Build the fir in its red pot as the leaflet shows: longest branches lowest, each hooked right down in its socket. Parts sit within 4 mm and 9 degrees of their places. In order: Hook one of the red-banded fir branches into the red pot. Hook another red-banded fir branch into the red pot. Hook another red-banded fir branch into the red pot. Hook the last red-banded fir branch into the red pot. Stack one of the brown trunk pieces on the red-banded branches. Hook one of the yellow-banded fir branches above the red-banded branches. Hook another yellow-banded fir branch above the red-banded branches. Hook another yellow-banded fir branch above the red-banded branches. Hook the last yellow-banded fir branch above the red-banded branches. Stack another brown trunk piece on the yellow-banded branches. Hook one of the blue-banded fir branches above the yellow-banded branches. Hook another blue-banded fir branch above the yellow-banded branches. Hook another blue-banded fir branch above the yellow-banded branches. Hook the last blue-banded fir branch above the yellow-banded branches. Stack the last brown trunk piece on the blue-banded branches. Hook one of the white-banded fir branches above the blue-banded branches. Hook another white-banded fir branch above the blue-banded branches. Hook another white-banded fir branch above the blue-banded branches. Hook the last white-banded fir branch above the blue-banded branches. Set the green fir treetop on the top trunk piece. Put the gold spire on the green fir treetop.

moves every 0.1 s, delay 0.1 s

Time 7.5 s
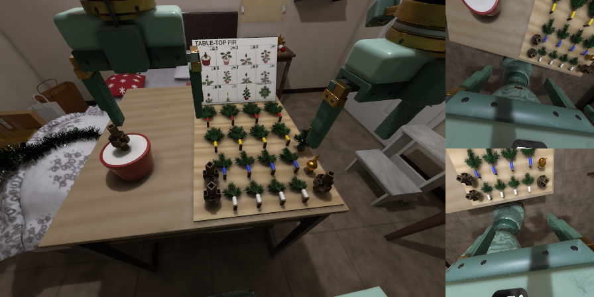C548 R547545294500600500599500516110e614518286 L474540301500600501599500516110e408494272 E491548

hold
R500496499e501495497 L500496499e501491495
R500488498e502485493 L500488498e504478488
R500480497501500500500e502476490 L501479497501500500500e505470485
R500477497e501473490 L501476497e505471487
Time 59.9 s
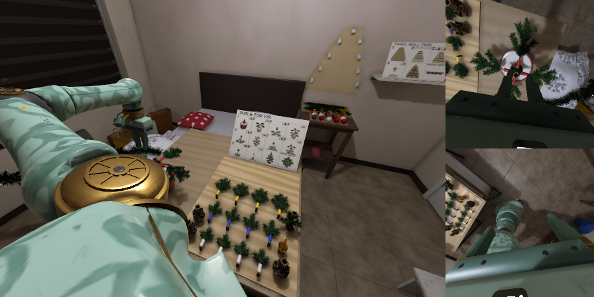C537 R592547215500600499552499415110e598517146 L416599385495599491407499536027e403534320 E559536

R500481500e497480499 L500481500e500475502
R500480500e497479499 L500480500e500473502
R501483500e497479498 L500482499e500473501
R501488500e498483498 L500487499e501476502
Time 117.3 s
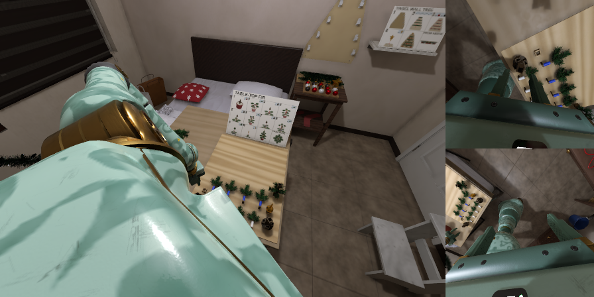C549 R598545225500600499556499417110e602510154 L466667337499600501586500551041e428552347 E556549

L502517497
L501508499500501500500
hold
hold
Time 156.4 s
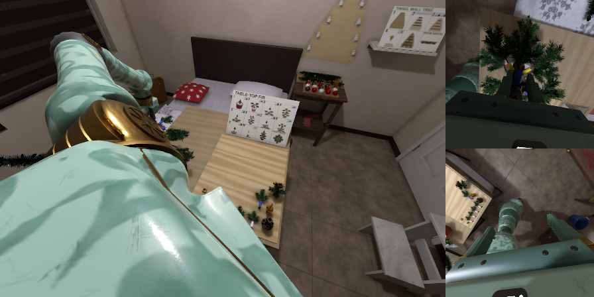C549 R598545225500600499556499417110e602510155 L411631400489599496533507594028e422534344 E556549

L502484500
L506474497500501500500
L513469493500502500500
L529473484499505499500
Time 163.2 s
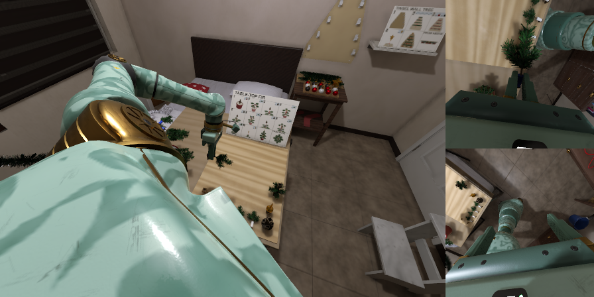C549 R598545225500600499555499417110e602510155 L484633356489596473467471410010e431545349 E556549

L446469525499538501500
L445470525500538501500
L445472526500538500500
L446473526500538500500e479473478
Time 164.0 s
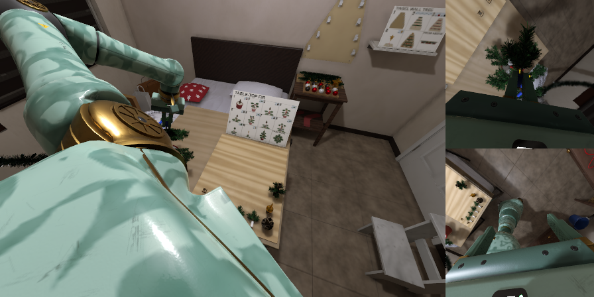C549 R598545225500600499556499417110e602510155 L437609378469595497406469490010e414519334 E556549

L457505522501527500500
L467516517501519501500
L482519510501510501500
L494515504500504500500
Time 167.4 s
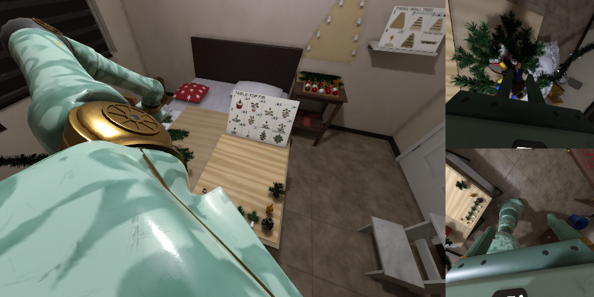C549 R598545225500600499556499417110e602510154 L417625388467594506411467532028e412526334 E556549

L542483473498504498500
L551494468497506498500e501498500
L554502466496508498513e505506507
L555509465496509498500e508511512
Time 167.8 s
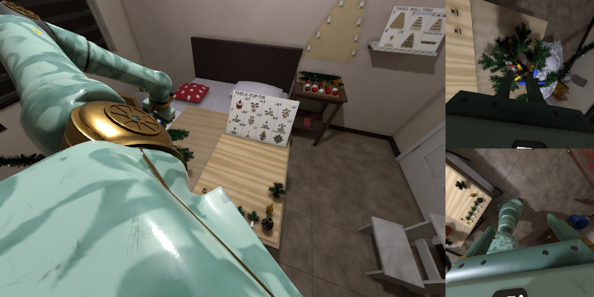C549 R598545225500600499555499417110e602510155 L432617378469595507413469538028e411522332 E556549

L555513465496510497500
L555516465496510497500
L554517465496510497500
L553518466496509496500
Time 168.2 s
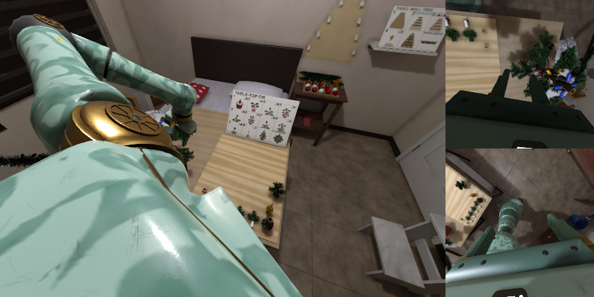C549 R598545225500600499555499417110e602510155 L456623364473596506418474551041e416528339 E556549

L553519467497509496500
L552520467497509496500
L552522466497510496500
L552523467497510496500
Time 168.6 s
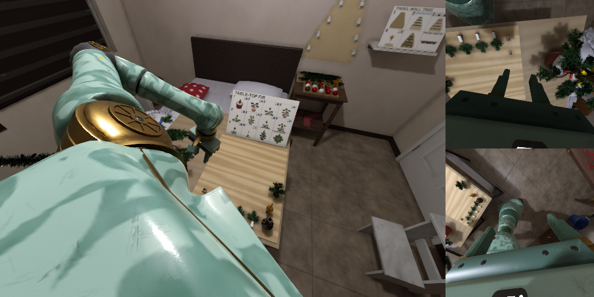C549 R598545225500600499556499417110e602510155 L479631350479598505425480563041e428542348 E556549

L552523468498509496500
L551524468498509496500e545538507
L551525468498509495500
L551526468498510495500
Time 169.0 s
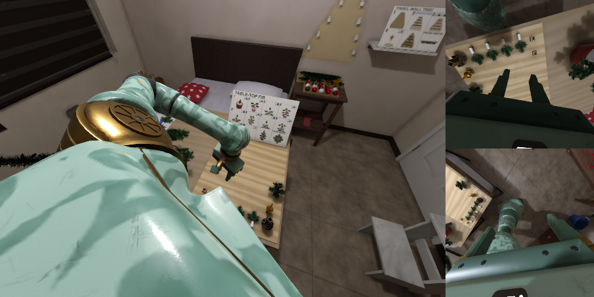C549 R598545225500600499556499417110e602510155 L501642336485599504434487574041e446560353 E556549

L549527468497509495500
L549528469498509495500
L549530470498509494500
L547533471498509494500
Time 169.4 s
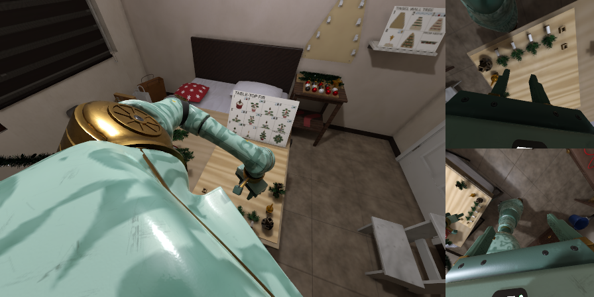C549 R598545225500600499556499417110e602510155 L523654322491600502444493583041e466575349 E556549

L545534472498509494500
L539534476499507495500
L530532482500505497500
L517525489500503498500
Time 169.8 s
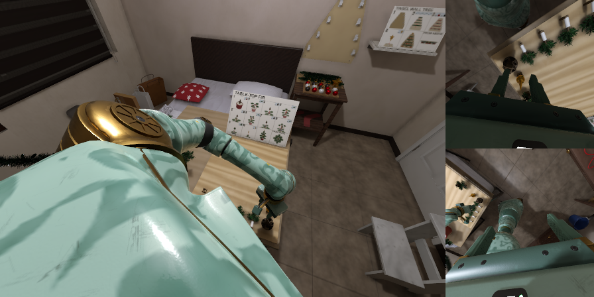C549 R598545225500600499556499417110e602510155 L542668311498600500454499589041e482588340 E556549

L508517496
L502509500
hold
L499500501500500499500
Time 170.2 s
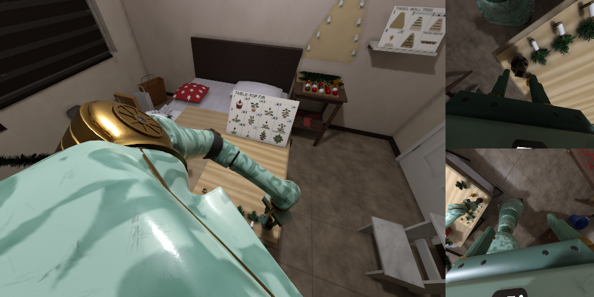C549 R598545225500600499556499417110e602510155 L548676307499600500457500590041e488592334 E556549

hold
hold
L501505500
L502512501500499500500
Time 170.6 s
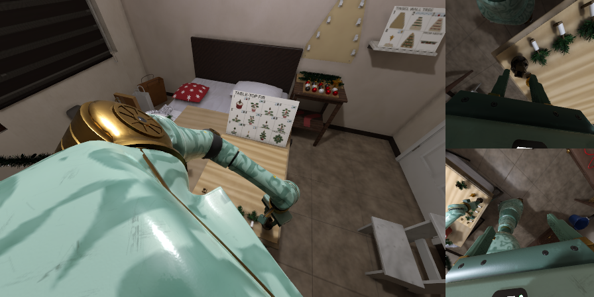C549 R598545225500600499556499417110e602510155 L547676308500600500457500590041e487592334 E556549

L501516500
L501517500
L500515500
L499511500
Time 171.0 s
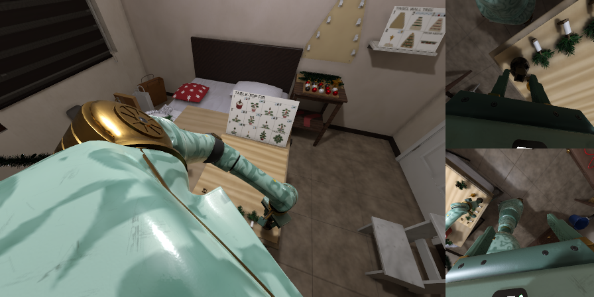C549 R598545225500600499555499417110e602510155 L548683308500600500456500590041e489594331 E556549

L499506500
hold
hold
L500499500500500500460
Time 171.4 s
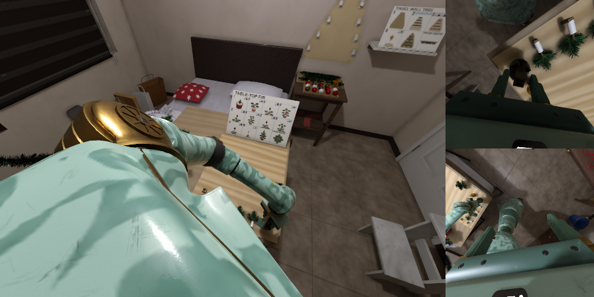C549 R598545225500600499556499417110e602510155 L548686308500600500456500590041e489596330 E556549

L500499500500500500460
L500499500500500500464
L500500500
hold
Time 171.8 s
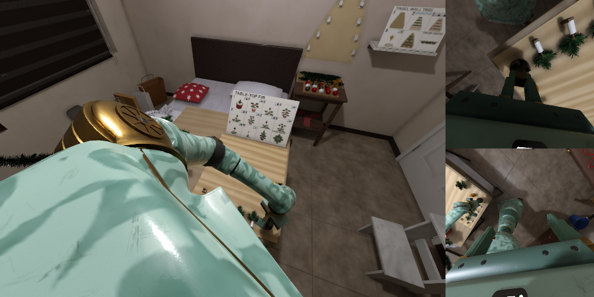C549 R598545225500600499556499417110e602510155 L548686308500600500456500590019e489596330 E556549

hold
L500492500
L500483500
L497473502
L493466504500498500500
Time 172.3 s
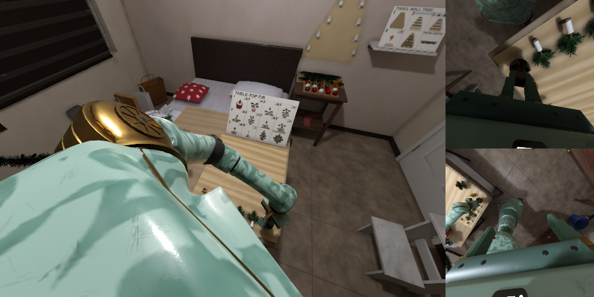C549 R598545225500600499556499417110e602510155 L548682308500600500456500590019e488594331 E556549

L484458510500494500500
L475453518499489501500
L466453523499483501500
L463456526500478501500
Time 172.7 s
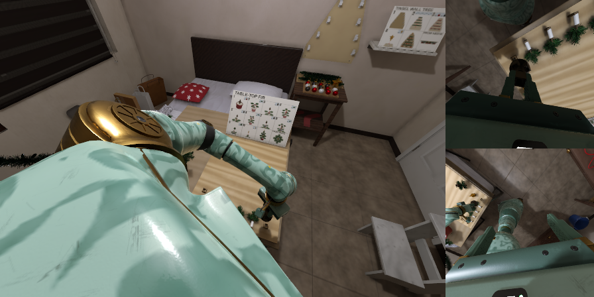C549 R598545225500600499556499417110e602510155 L542665312501600500448500586019e480586341 E556549

L460460528500475501500
L458462529499473501500
L456464530499473501500
L456465531500473502500
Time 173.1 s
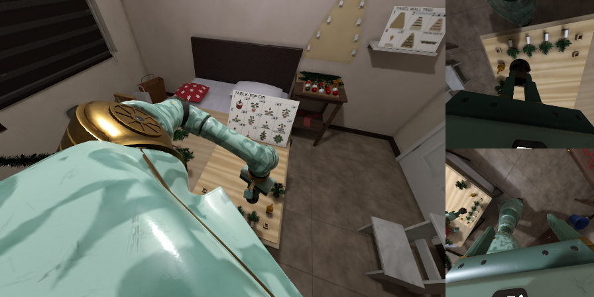C549 R598545225500600499556499417110e602510155 L526647324501600500422501562019e461572351 E556549

L455467532500473502500
L455468532500472501500
L454469532499472500500
L454470533499473500500
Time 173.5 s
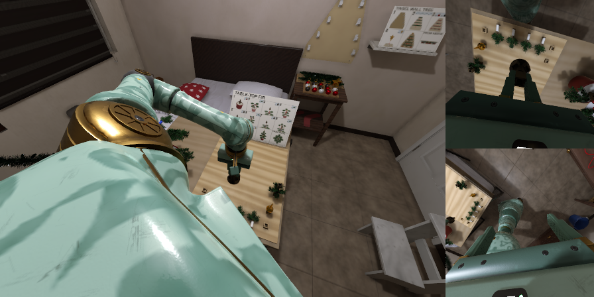C549 R598545225500600499556499417110e602510154 L507633337500600501404500527019e440554352 E556549

L454471534500473501500
L454472533500473501500
L454473533500473500500e468462473
L453473534500474500500e471467471
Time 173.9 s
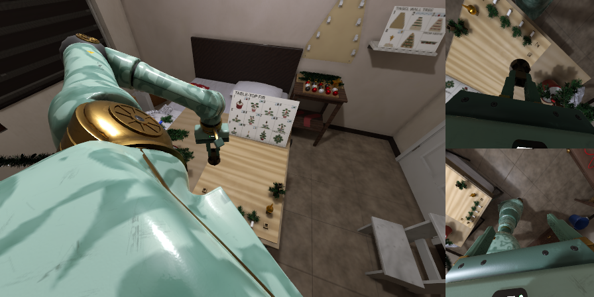C549 R598545225500600499555499417110e602510155 L487620351500600500401500487019e422534344 E556549

L452475534500474501500e476471472
L452476534500473501500e482476475
L453477535500473500500e486481478
L452478535500474500500e490484482
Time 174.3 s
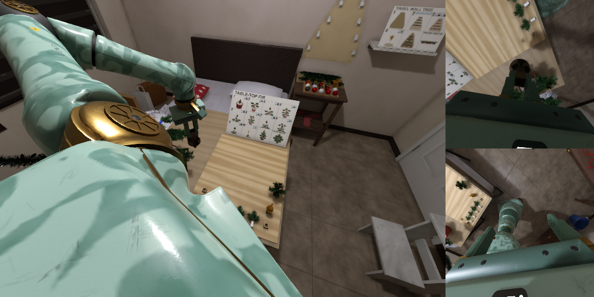C549 R598545225500600499555499417110e602510155 L466609365500600500414501449019e411521332 E556549

L452480535500474501500e493489487
L451481535500473501500
L451484536500474500500
L452488535500476500500
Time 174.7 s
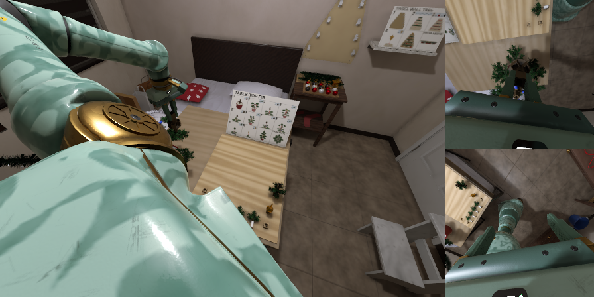C549 R598545225500600499556499417110e602510155 L446600380501600500441500419019e408516326 E556549

L457495531501481501500
L464502525501487501500
L477508516501494501500
L489511508500498501500
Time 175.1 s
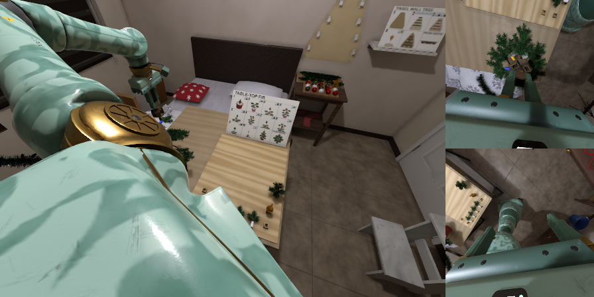C549 R598545225500600499556499417110e602510155 L427597393501600500466501406019e409517328 E556549

L497507503
hold
hold
hold
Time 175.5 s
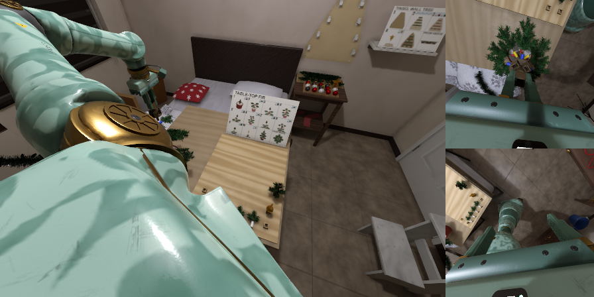C549 R598545225500600499555499417110e602510155 L424600395500600500468500405019e410519329 E556549

L493501501
L486503502
L485505502500500501500
L488506502
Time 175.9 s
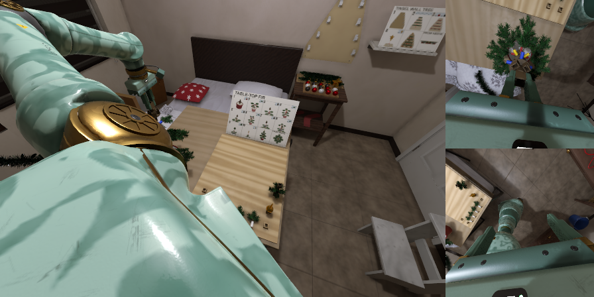C549 R598545225500600499556499417110e602510155 L421601396500600500468500405019e409520330 E556549

L493504501
hold
hold
hold
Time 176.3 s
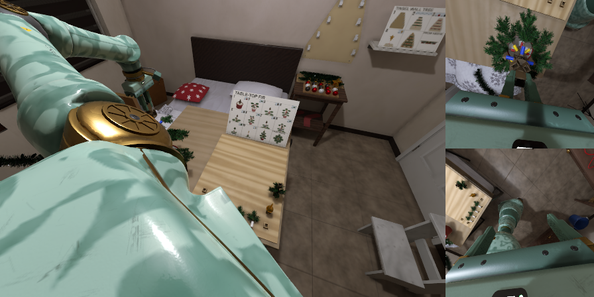C549 R598545225500600499556499417110e602510155 L418603396499600500468500405019e409521330 E556549

L500501500
L500503500
L500505500
L500505500
L500505500
